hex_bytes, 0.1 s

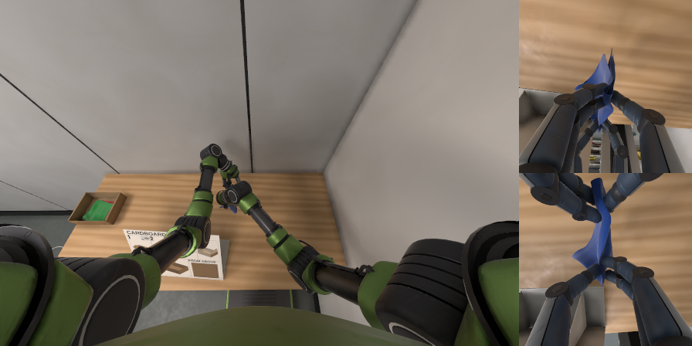R -145 811 365, 1 97 23, 100 -1 -1, 0, tips 0 -12 145, 12 3 148, -12 4 146. L -145 808 450, 0 97 -24, 100 0 0, 0, tips 0 12 146, 12 -4 146, -12 -4 148. Base. Camera 1020, 0 83 56, 100 0 0

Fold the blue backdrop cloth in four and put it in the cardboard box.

8008057FF800800800FFF8008008008008008008008008008008057FF800800800FFF8008008008008008008008008007FF810800
